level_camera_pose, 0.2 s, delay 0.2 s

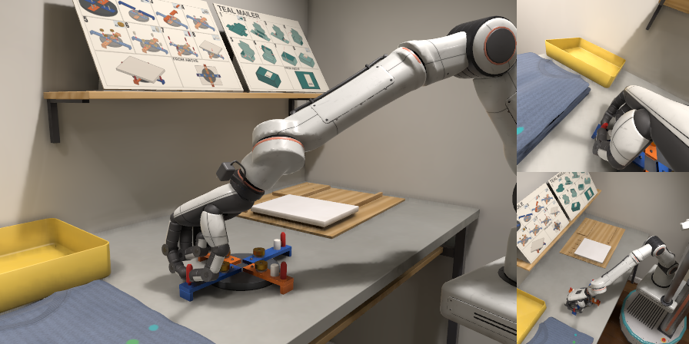R -125 328 715, -15 97 -21, -82 0 58, 0, tips 26 52 154, 26 79 156, 9 65 89, -14 61 79, -32 60 72. Base. Camera 358, 0 18 98, 100 0 0
R469582429485597479418500558000t500500500i500500500m500500500r500500500l500500500 B500500500

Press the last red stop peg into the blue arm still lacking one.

R469586429486597479418500558000t504524487i505477486r500501499l501500500
